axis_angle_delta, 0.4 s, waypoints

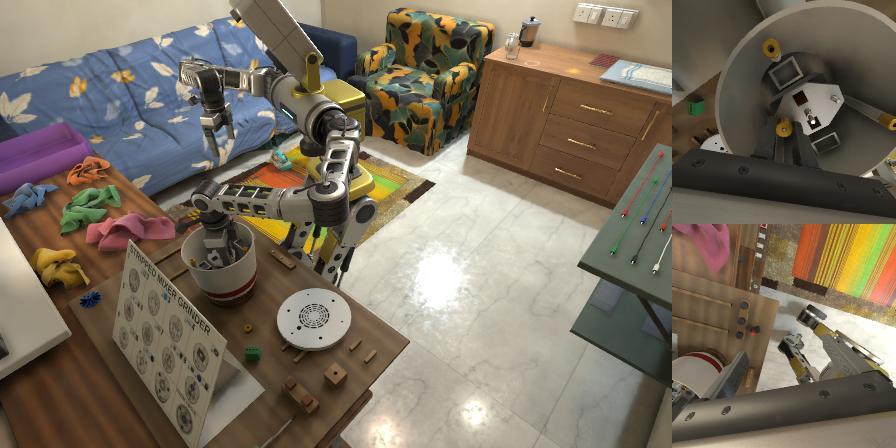R 300 -121 288, 0 0 -100, -71 -70 0, 102. L 445 258 173, 0 -1 -100, -48 -88 1, 21. Base. Camera 546 1040 927, -37 -65 -67, -86 52 -3

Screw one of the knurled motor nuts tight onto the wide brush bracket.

right position: 0.1 0.0 0.0; rotation: 0.39 0.33 -0.86 0.9
left position: 0.0 0.0 -0.1; rotation: -0.03 -0.01 1.00 0.1; gripper: 3.6
base: 0.0 0.0 0.0
